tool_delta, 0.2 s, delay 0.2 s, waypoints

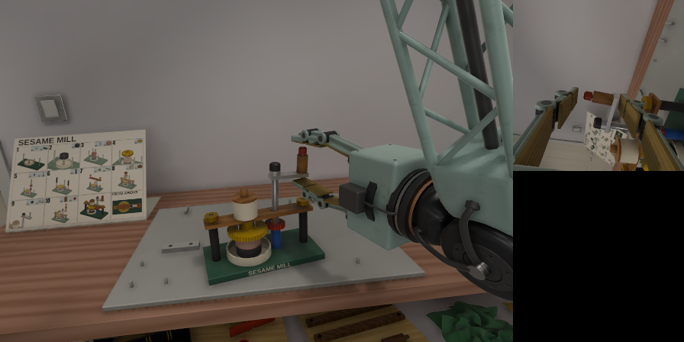R 88 155 538, -43 1 90, 0 100 -1, 82. Base. Camera 372, -2 30 95, 100 6 0

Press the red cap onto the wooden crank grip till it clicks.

R499499501500500500473 B500499500
